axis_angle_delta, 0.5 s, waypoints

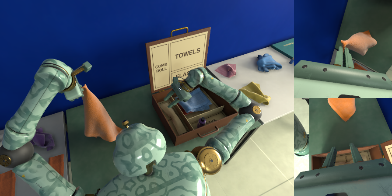R 473 -249 220, 11 67 -74, 99 0 14, 40. L 520 140 452, 55 -13 -82, -83 -8 -55, 4. Base. Camera -30 48 924, 62 -22 -75, -38 -92 -5

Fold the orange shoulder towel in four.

right position: 0.0 0.0 0.0; rotation: -0.36 0.82 -0.44 0.1
left position: -0.5 -1.4 4.1; rotation: 0.30 -0.73 -0.61 6.4; gripper: 0.3
base: 0.0 0.0 0.0
